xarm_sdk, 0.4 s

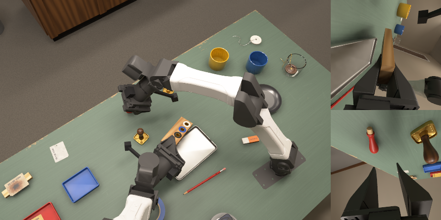R 490 31 83, 22 53 -82, -96 27 -8, 43. L 320 -6 90, 27 -90 -34, 13 -32 94, 18. Camera 50 205 982, 37 -25 -89, -53 -85 2
right.set_servo_cartesian([489.6, 31.3, 82.8, -174.5, 34.3, -102.7])
right.set_gripper_position(482)
left.set_servo_cartesian([319.9, -6.1, 90.2, 110.0, 1.8, 17.4])
left.set_gripper_position(199)

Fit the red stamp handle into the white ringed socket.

right.set_servo_cartesian([512.2, 43.3, 62.5, -172.9, 36.1, -111.5])
left.set_servo_cartesian([320.0, -6.1, 90.2, 110.0, 1.8, 17.4])
left.set_gripper_position(85)
